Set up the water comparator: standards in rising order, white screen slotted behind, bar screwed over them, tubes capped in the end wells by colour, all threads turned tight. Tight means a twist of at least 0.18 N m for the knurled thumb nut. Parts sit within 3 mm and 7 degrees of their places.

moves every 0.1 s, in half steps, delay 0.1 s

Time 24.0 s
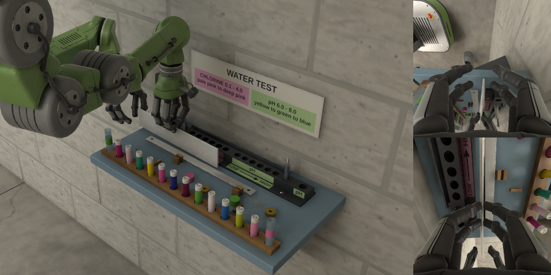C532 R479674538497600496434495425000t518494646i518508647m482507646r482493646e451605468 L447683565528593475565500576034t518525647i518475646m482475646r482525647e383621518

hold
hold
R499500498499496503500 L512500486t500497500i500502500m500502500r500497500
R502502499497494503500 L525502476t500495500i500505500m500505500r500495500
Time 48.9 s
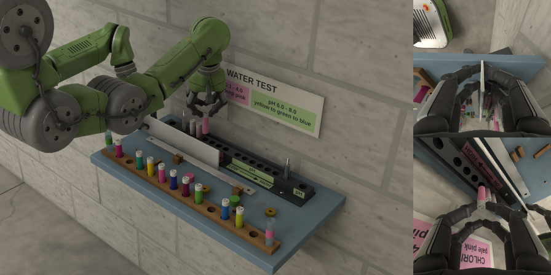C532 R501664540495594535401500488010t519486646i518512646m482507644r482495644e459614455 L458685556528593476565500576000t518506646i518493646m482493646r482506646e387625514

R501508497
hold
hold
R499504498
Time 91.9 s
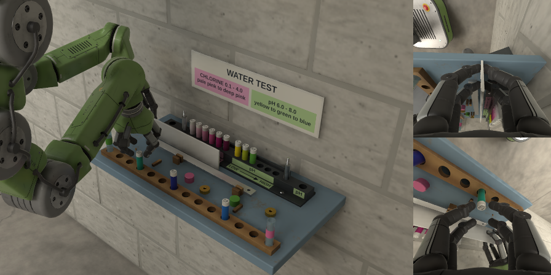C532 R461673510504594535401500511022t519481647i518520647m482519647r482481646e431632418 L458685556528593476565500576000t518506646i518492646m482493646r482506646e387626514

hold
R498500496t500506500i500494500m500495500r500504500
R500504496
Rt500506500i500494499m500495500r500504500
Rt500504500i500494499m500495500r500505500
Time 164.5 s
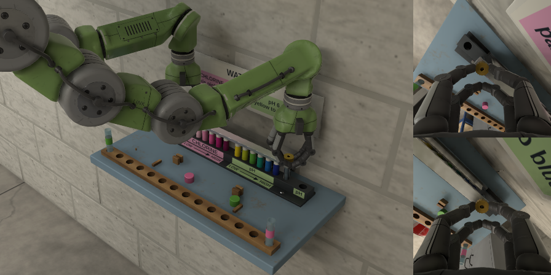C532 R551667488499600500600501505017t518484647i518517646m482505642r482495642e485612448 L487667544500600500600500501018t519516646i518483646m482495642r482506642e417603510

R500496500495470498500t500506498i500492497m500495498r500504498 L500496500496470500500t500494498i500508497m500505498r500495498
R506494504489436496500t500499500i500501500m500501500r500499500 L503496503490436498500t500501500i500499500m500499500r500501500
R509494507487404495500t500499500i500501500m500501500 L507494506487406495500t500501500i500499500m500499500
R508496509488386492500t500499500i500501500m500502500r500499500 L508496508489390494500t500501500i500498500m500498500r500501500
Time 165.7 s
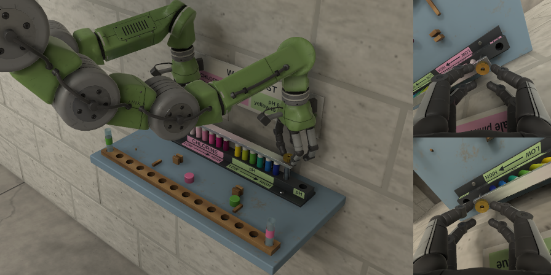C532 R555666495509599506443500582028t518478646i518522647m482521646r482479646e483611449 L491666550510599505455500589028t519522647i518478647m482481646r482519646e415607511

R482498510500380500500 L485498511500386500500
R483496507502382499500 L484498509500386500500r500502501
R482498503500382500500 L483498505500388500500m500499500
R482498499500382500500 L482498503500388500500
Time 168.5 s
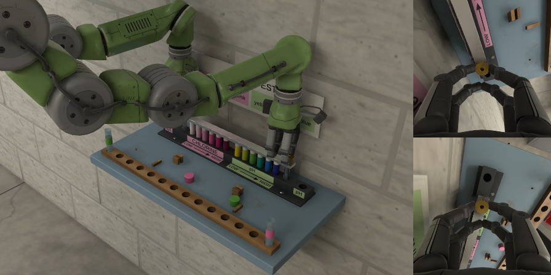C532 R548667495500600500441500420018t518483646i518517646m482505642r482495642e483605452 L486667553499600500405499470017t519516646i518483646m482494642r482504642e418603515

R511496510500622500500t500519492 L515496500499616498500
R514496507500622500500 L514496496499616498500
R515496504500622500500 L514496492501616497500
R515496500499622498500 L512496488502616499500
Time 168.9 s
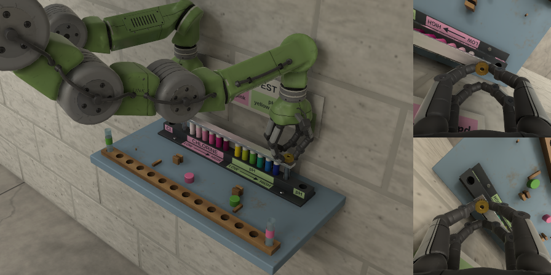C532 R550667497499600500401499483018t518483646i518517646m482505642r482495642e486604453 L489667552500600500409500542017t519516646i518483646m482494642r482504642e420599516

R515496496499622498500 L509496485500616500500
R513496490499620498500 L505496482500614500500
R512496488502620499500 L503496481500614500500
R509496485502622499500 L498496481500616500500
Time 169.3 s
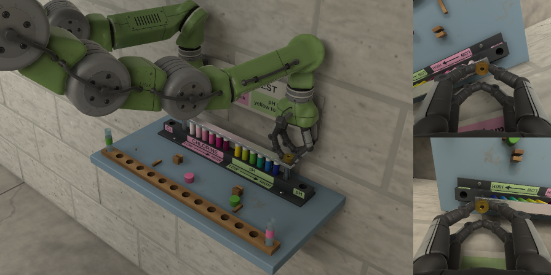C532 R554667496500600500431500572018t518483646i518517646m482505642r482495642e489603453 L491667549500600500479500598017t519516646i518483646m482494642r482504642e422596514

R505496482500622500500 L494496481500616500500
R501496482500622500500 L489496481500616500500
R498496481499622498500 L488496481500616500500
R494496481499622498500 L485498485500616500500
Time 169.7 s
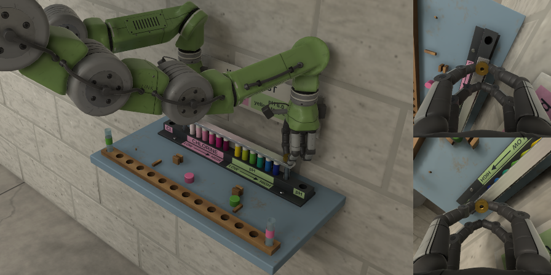C532 R556667493500600500500500600018t519482646i518516646m482505642r482495642e489604452 L491667546500600500550500587017t519516646i518483646m482494642r482504642e421598512

R489496481500622500500 L481498486500616500500
R486498482500622500500 L479496492500616500500
R483498486500622500500 L480498493498608501500
R480496489500620500500 L484498498500570500500
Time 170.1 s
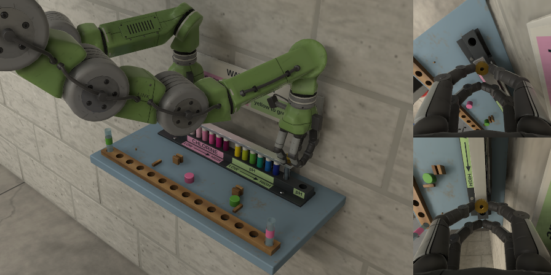C532 R554667489500600500583500556018t518482646i518516646m482505642r482495642e487610449 L488667544500600500599500514017t519516646i518483646m482494642r482504642e417602510

R480496493500614500500 L490496498500528500500
R485498496500572500500
R490498498500528500500
hold
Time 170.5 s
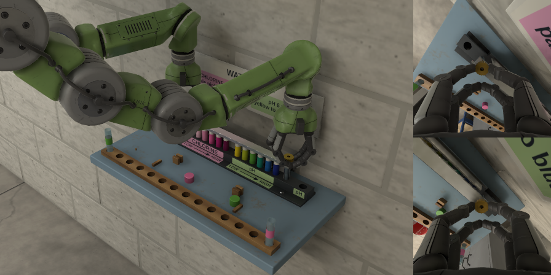C532 R552667488500600500600500506018t518482646i518516646m482505642r482495642e485612448 L487667544500600500600500501017t519516646i518483646m482494642r482504642e417602510

R496496500
Rt500515494i500478491m500488494r500512494 L496498500500498500500t499484494i500523491m500513494r500487494
R497496499498488501500t500505498i500492497m500496498r500504498 L497496499498488501500t500494498i500508497m500505498r500496498
R500496500496472500500t500499500i500501500m500501500r500499500 L500496500496472500500t500501500i500499500m500499500r500501500
R504496505489436496500t500499500m500501500r500499500 L503496503490438498500t500501500
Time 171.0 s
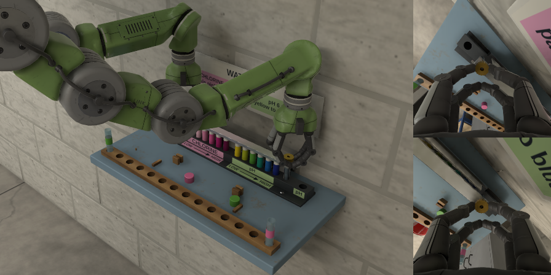C532 R552667488500600499599500511020t519482646i518517646m482506642r482494642e485611449 L487667544500600499600500507019t519517647i518482646m482493643r482505642e418601511

R508496508486402493500t500498500i500501500m500501500r500499500 L507496506487408495500t500502500i500499500m500498500r500501500
R508494509488386492500t500498500i500502500m500502500r500498500 L508496509488392492500i500498500m500498500r500502500
R507494510493382494500t500497500i500502500m500502500r500497500 L507496510492388492500t500503499i500496500m500497500r500503500
R505494511496382495500m500502500r500498500 L505496511496388495500r500503500
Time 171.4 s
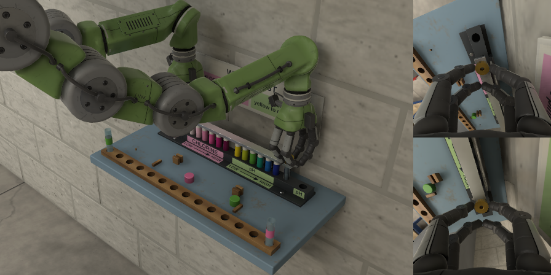C532 R554667490507600493570500571025t519479646i518520646m482508642r482492643e484610451 L490667545507600493575500567024t519520647i518479647m482490643r482507642e417603513

R503496512499382498500m500503501r500497501 L503496512499388498500t500502500i500499500m500495501r500507501
R501496513500382500500t500501500i500501500m500508502r500492502 L501494513500386500500i500501500m500493502r500510503
R497498514500382500500m500510503r500490503 L499496513500386500500m500492503r500510503
R494498516500382500500i500501500m500509503r500491503 L495498513500386500500m500493503r500508503
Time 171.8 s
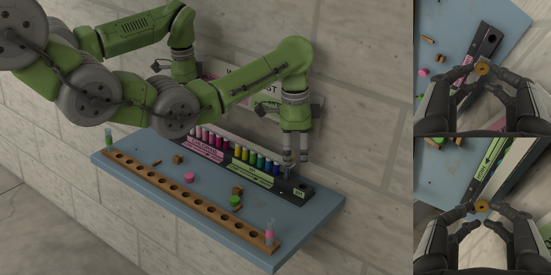C532 R555666493511599501492500600027t519478646i518521646m482513644r482486644e483611450 L491666548511599500503500600028t519522647i518478647m482485644r482515644e415606512

R488498514500382500500m500506502r500494502 L491498515500388500500
R486496513500382500500 L488498512499388498500m500497501r500503501
R484496509502382499500 L487498510499388498500
R483496505502382499500m500501500 L484498509500388500500
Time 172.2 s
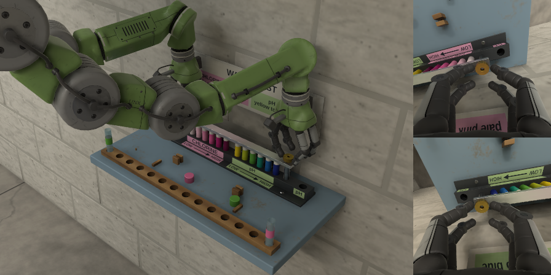C532 R554666496507599509420500560027t519478646i518522647m482521646r482479646e484610449 L490666551508599508430500571028t519522647i518478647m482479647r482521646e416607511

R482498503500382500500 L483498507500388500500
R481498502500382500500 L482498503500386500500
R481498497500382500500 L480498500500386500500
R482496493500382500500r500499500 L481498497496388500500
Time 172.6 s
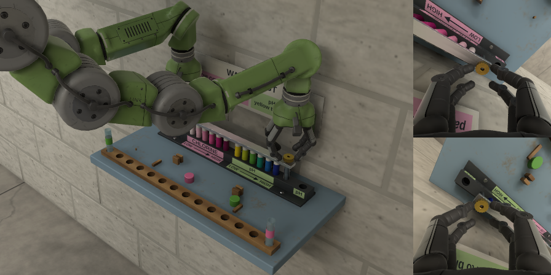C532 R550666497497599511402500480027t519478646i518522647m482521646r482479646e486607449 L487666553500599511400500498028t519522647i518478647m482479647r482522647e417605511

R483496490499380498500 L481500495489388496500
R484498489498382494500 L482500493487388490500
R486500487496382491500 L481500491488396488500
R488500483496380486500 L486498493492432492500
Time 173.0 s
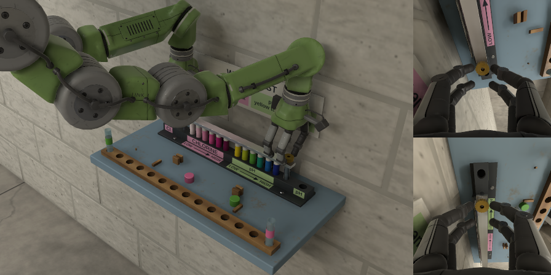C532 R548666495492599506441500419027t519478646i518522647m482521646r482478646e486604450 L484667551497600504425500434028t519522647i518478647m482478647r482522647e417605513

R490498482497388484500
R493498488497430488500
R496498495498472494500 L497500499500500500500
hold
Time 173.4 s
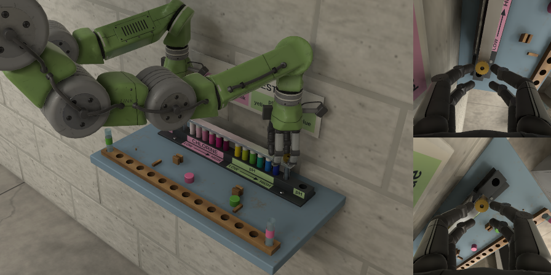C532 R546667492500600500511500401027t519478646i518522647m482521646r482478646e482606449 L483667550500600500448500414028t519522647i518478647m482478647r482522647e415607513

hold
hold
hold
L495496498
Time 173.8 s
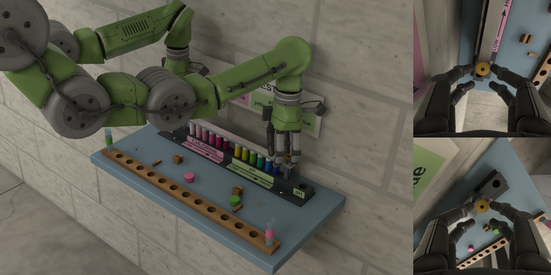C532 R547667492500600500512500401027t519478646i518522647m482521646r482478646e482606449 L483667551499600500448500414028t519522647i518478647m482478647r482522647e415607513

hold
R496498500
hold
hold
hold
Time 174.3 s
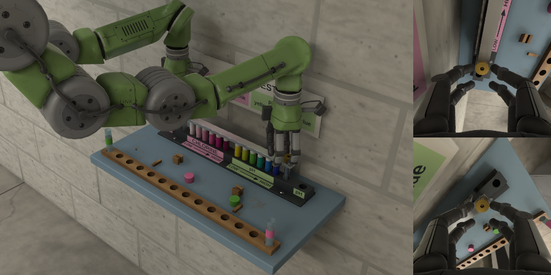C532 R547667492500600500512500401027t519478646i518522647m482521646r482478646e481606450 L483667551500600500448500414028t519522647i518478647m482478647r482522647e415607513

Rt500505500i500495500m500496500r500504500 L496500500t500495500i500505500m500505500r500495500
R497500499
Rt500505500i500495500m500496500r500504500 Lt500495500i500505500m500505500r500495500
Rt500499500i500501500m500496500r500504500 Lt500499500i500500499m500505500r500495500
R496498500t500499500m500496501r500504501 Lt500495498i500506498m500505498r500495498
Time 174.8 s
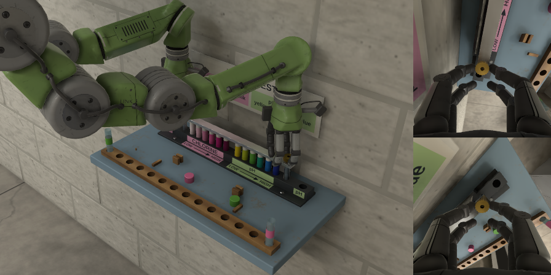C532 R547667492500600500512500401021t519482647i518519647m482518646r482482646e482606450 L483667551500600500448500414021t519518647i518481647m482483647r482517647e415607513

R496498500500508500500m500496500r500504500 L498500501500508500500t500488495i500518493m500515493r500485493
R496498506500548500500t500506498i500492497m500495498r500505498 L502498504500546500500t500481492i500528488m500523488r500477488
R499498513500592500500t500514495i500480493m500485493r500515493 L506498508499588498500t500479490i500529486m500522488r500478488
R503496516500616500500t500521491i500471487m500477487r500524487 L510498509499610498500t500479490i500529486m500517491r500483491
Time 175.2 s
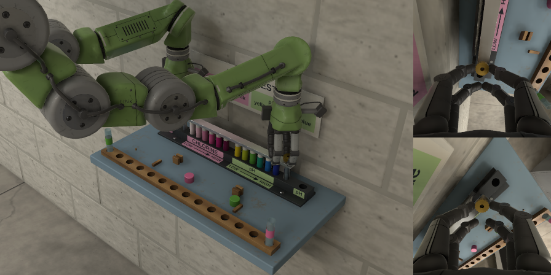C532 R546667493500600500490500401021t518482647i518519646m482512645r482487645e482606450 L484667551499600500431500427018t519517646i518483646m482495642r482506642e416606514

R504496515500622500500t500521490i500470485m500479488r500522488 L512496508500614500500
R508496514499622498500t500521491i500470486m500483491r500517491 L514496503500616500500
R511496510499620498500 L514496498500616500500
R513496505502622499500 L513496494501616497500
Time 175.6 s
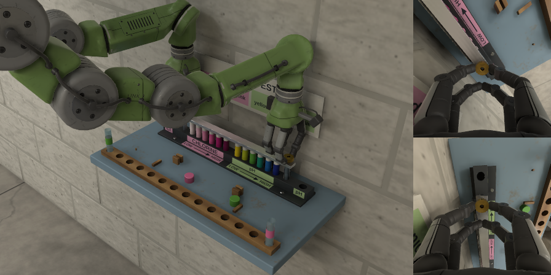C532 R548667496499600500425499434018t518483646i518518646m482505642r482495642e484606452 L487667553499600500400499490017t519516646i518483646m482495642r482505642e419601515

R514496503502622499500 L512496493501616497500
R514496498500622500500 L510496489500616500500
R513496494500620500500 L509498485500616500500
R511496491500622500500 L505498482500616500500
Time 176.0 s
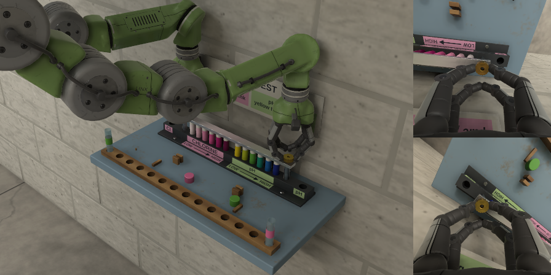C532 R552667497500600500403500526018t518483646i518517646m482505642r482494642e488604454 L490667551500600500434500575017t519516646i518483646m482495642r482505642e422596515

R510496487500622500500 L500496480500616500500
R506496484500622500500 L496496480500614500500
R504496483500622500500 L494498481500614500500
R498496481500622500500 L489498481500616500500
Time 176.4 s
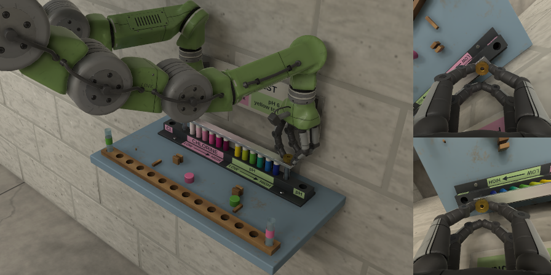C532 R555667494500600500458500591018t518483647i518517646m482505642r482494642e489604452 L492667548500600500510500600017t519516646i518483646m482495642r482505642e422596513

R494496481500622500500 L486496482500616500500
R490496482500620500500 L483496486500616500500
R488496483500620500500 L482498488500616500500
R485496485500622500500 L479496492500616500500e488512497
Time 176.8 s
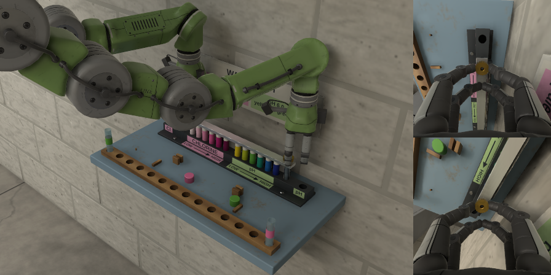C532 R555667490500600500542500591018t518483647i518517646m482505642r482494642e488608450 L490667545500600500580500560017t519516646i518483646m482495642r482505642e419599511

R482496488500622500500 L480496493500608500500
R479496492500620500500 L486498497500570500500
R478496494500612500500 L491498499
R484496498500572500500 L496496500500504500500
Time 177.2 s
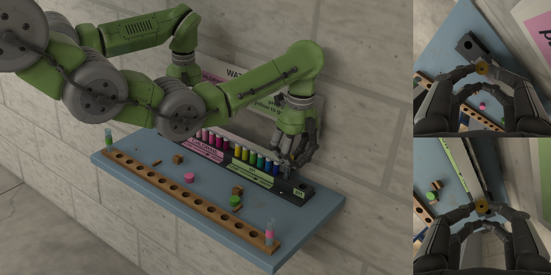C532 R552667488500600500596500527018t518483646i518517646m482505642r482494642e485612448 L487667544500600500600500502017t519516646i518483646m482495642r482505642e417601510

R492496501500530500500 L496496500
hold
hold
R498496501500486500500t500516493i500477490m500487493r500513493 L497498499497488499500t499484493i501523490m500513494r500487494
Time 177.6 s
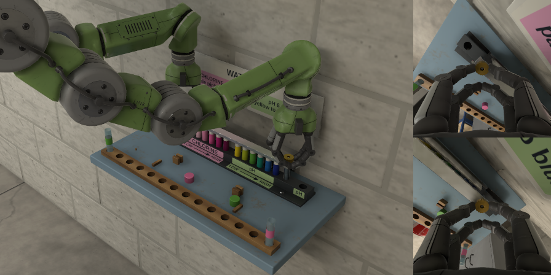C532 R551667488500600500600500504018t518483646i518517646m482505642r482494642e485613448 L487667544500600500600500502017t519516646i518483646m482495642r482505642e417601510

R501496502496470500500t500506498i500492497m500495498r500505498 L500496500496472500500t500495498i500508497m500504498r500496498
R504494505490434498500t500499500i500501500m500501500r500499500 L503496503490438498500t500501500i500499500m500499500r500501500
R508494508487402495500t500499500i500501500m500501500r500499500 L507496506487408495500t501501500
R511494510488384492500t500498500i500501500m500502500r500499500 L508496509488392492500t500501500i500498500m500499500r500501500
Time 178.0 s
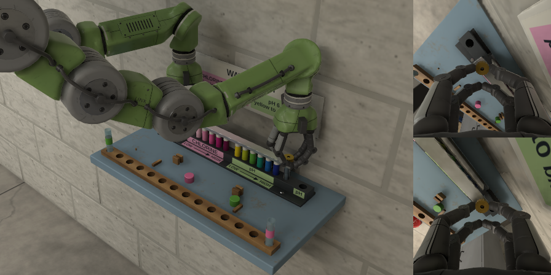C532 R552667488502600495593500537021t518482647i518519647m482507643r482493643e485610451 L488667544502600495594500533021t519518647i518481646m482493642r482507642e418601512

R507496512492382492500t500498500i500502500m500502500r500498500 L507496510491388493500t500501500i500498500m500498500r500502500
R505496511496382495500t500496500i500504500m500503500r500497500 L504496509496386495500t500503500i500498500m500497500r500503500
R505494511499382498500t500497499i500502500r500497500 L505494511499388498500i500498500
R501496513500382500500t500498500m500505501r500495501 L503496512500388500500t500501500i500499500m500493502r500507502
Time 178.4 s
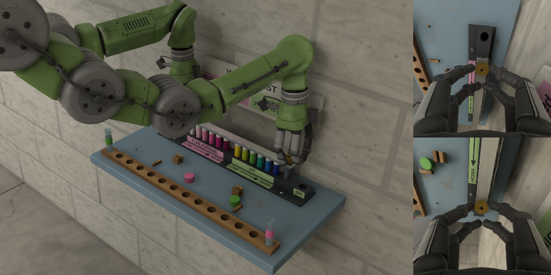C532 R555667491510599496534500594028t518478647i518522647m482509643r482491643e484611451 L491667547510599495542500591026t519521647i518479647m482491642r482509642e416605513

R497498514500382500500t500501500m500508503r500492503 L499498513500386500500m500491503r500509503
R493498514500382500500m500509503r500491503 L493498514500386500500m500491503r500509503
R490496513502382499500t500501500m500508502r500493502 L491498515499388498500t499501500m500493502r500507502
R485498511502382499500m500505501r500495501 L488500512500388500500
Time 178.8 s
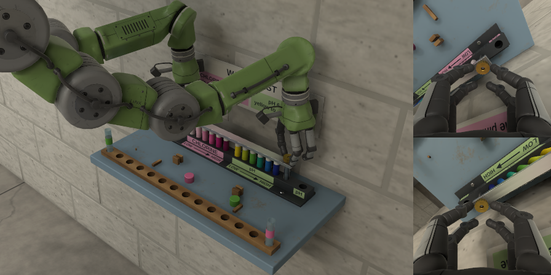C532 R555666494510599505452500588028t518478647i518522647m482517645r482482645e483612449 L491666550510599504463500593027t519521647i518478647m482482645r482518645e415607511

R482498510500382500500m500503501r500497501 L487498510500388500500m500497501r500503501
R483498507500382500500m500502501 L484498509500388500500
R483496505500382500500 L483496507500388500500
R482496499500382500500r500499500 L482498503500388500500
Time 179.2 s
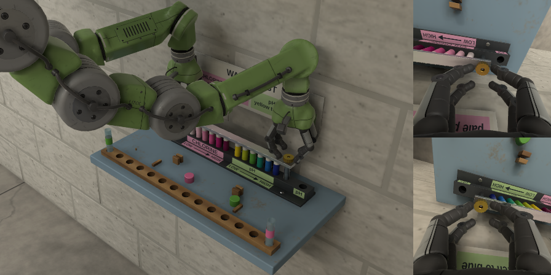C532 R552667497502599511402500522028t518478647i518522647m482521646r482479646e485610449 L489667552504599510408500538028t518522647i518478647m482479646r482521646e417606511

R481496497500380500500 L480498500500386500500
R482498493502382499500 L480500498495386498500
R483496492501382497500 L481498495491388495500
R484498487498382494500 L482500493488388492500
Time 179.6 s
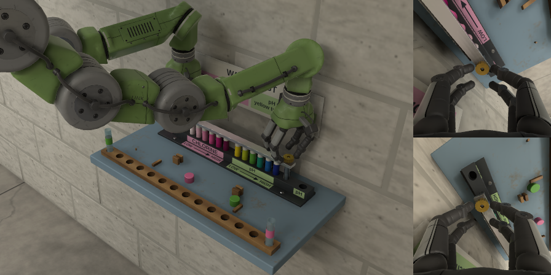C532 R549667496493599509419500441028t518478647i518522647m482521647r482478646e486606450 L485667552497600508409500458028t518522647i518478647m482478646r482522646e418605512

R486498487494382492500 L483500490489396490500
R487500484494382487500 L486500493492432491500
R489500485497390484500
R493500488499428487500
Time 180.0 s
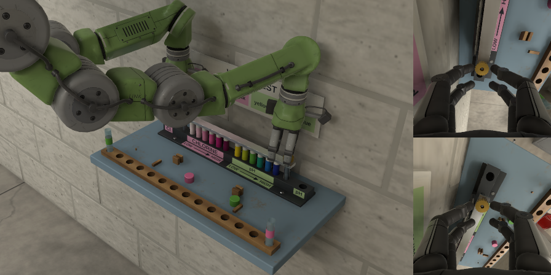C532 R547667493496600501490501400028t518478647i518522647m482521647r482478646e483606450 L483667551500600500448500414028t518522647i518478647m482478646r482522646e415608513

R495498493498472494500
hold
R498498501500500500500
hold
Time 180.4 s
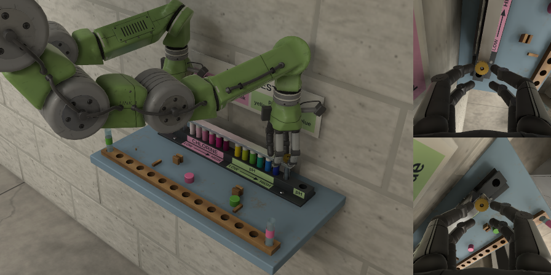C532 R546667492500600500512500401028t518478647i518522647m482521647r482478646e481607449 L483667550500600500448500414028t518522647i518478647m482478646r482522646e415608513

L496498500500500500500
hold
Rt500505500i500495500m500495500r500505500 Lt500495500i500505500m500505500r500495500
R497500499
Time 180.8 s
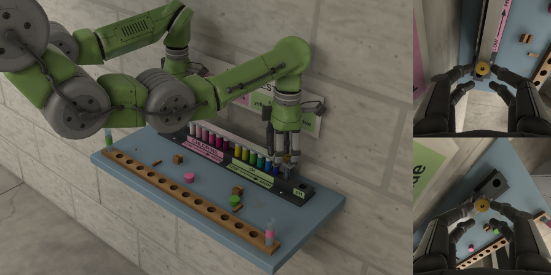C532 R546667492500600500512500401026t518479647i518521647m482521647r482479646e481607449 L483667551500600500448500414026t518521647i518479647m482479647r482521646e415608513

Rt500505500i500495500m500495500 L497500499t500495500i500505500m500505500
Rt500500499i500500499m500495500r500505500 Li500501500m500505500r500495500
Ri500500499m500496500r500505500 Li500502500m500501500r500499500
Rt500509497i500488496m500490496r500509497 Lt500491497i500513495m500511496r500489496
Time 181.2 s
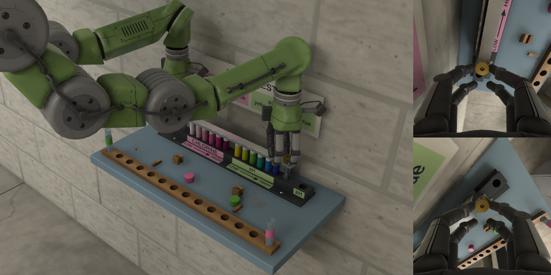C532 R546667492500600500512500401023t518481646i518520647m482515647r482485647e482607449 L483667551500600500448500414021t518518647i518481647m482485647r482515646e415608513

R497498503500526500500t500517494i500477491m500481491r500518491 L499500503500524500500t500484493i500524489m500520490r500480490
R498498510500572500500t500522491i500469486m500475486r500524486 L503500507500568500500t500479490i500530485m500525486r500475486
R500498515500608500500m500482490r500518490 L508498509500602500500m500517491r500483491
R504498515500620500500 L512496508500614500500t500479491i500530486m500517492r500483492
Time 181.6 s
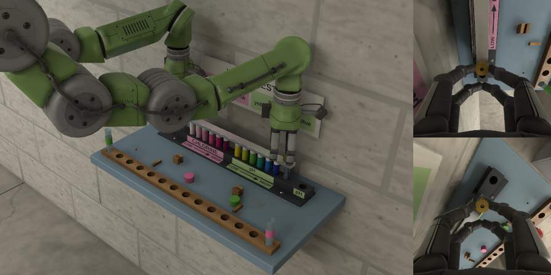C532 R547667494500600500469500405018t518483646i518518646m482505642r482494642e482607451 L484668552500600500418500442017t518516646i518483646m482495642r482505642e417605514

R506498515500620500500 L513496505500616500500
R509498511500620500500 L514498503502616499500m500517491
R512498508500622500500 L514498498501616497500
R513498505500622500500 L513498494500616500500
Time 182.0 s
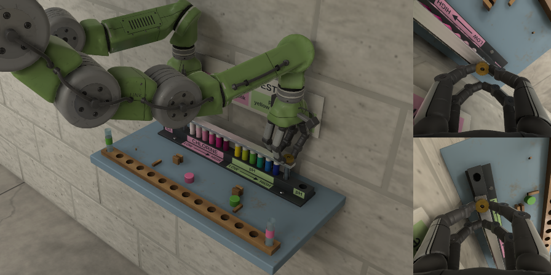C532 R549667497500600500407500462018t518483646i518518646m482505642r482494642e485606453 L488667553500600500402500522017t518517646i518483646m482495643r482505643e420600515

R513498501500622500500 L511498491500616500500
R514498496500622500500 L510498487500616500500
R512498493500622500500 L506496484499616498500
R510498489500622500500 L504496483499616498500
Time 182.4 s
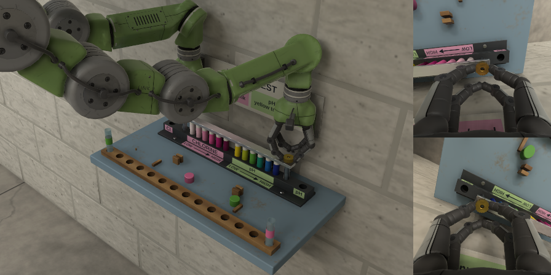C532 R553667496500600500411500546018t518483646i518517646m482505642r482494642e488604454 L491667551500600500450500587017t518517647i518483646m482495643r482505643e422596515

R507498486500622500500 L500498480500614500500
R504498485500620500500 L496498480500614500500
R502498484500620500500 L492498482500616500500
R498496481500622500500 L490498482499616498500
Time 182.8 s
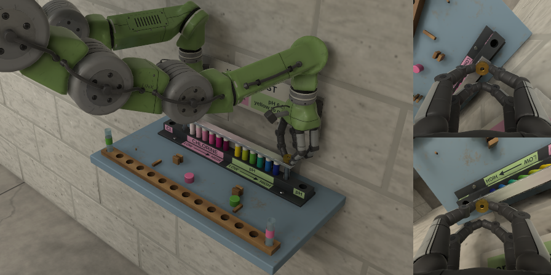C532 R556667493500600500478500598018t518483646i518517646m482505642r482494642e489605452 L491668547499600500531500595017t518516646i518483646m482495643r482505643e422596513

R494496481500622500500 L487498484500616500500
R490498482500622500500 L483496486500616500500
R487498484500620500500 L480498489500616500500
R484496487500622500500 L479498492500616500500
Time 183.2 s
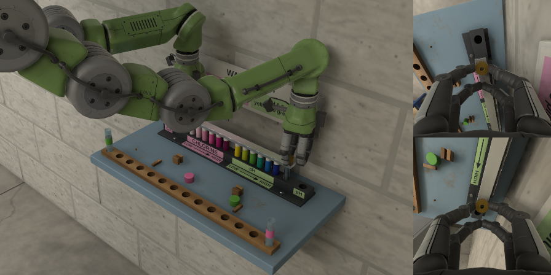C532 R555667490500600500560500580018t518483646i518517646m482505642r482494642e488608450 L489667544500600500591500542017t518516646i518483646m482495643r482505643e419599511

R481496491500622500500 L481498495500590500500
R480496493500622500500 L488498498500546500500
R481498497500594500500
R489496500500548500500
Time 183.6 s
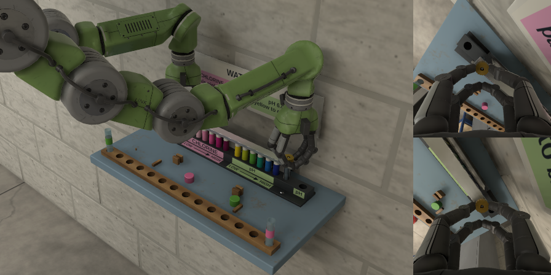C532 R552667488500600500599500511018t518483646i518517646m482505642r482494642e485613448 L487668544500600500600500502017t518516647i518483646m482495643r482505643e417600510

hold
hold
R498496501497488499500t500516494i500478491m500488494r500513494 L497496499497488499500t500484493i500523490m500513493r500487493
R501496502495470498500t500506498i500492498m500496498r500505498 L500496500495472498500t500494498i500508498m500505498r500495498
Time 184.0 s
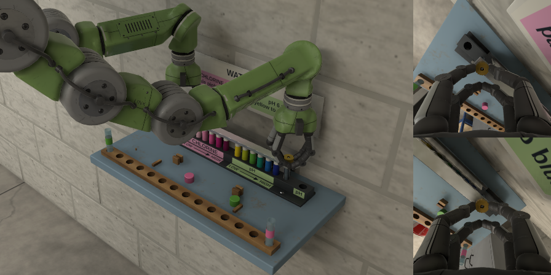C532 R551667488500600500600500508018t518483646i518517646m482505642r482494642e485612449 L487667544500600500600500505017t518517647i518483646m482495643r482505643e417600510

R504496505489436496500t500499500i500501500m500501500r500499500 L503496503490438498500t500501500i500499500m500499500r500501500
R508494508486402493500t500499500i500501500m500501500 L507496506487408495500t500501500i500499500m500499500r500501500
R511496510488384492500t500498500i500501500m500501500r500498500 L508496509487392495500t500501500i500498500m500499500r500502500
R509496511493380494500t500498500i500502500m500502500r500498500 L507496512491388493500t500502500i500498500m500498500r500502500
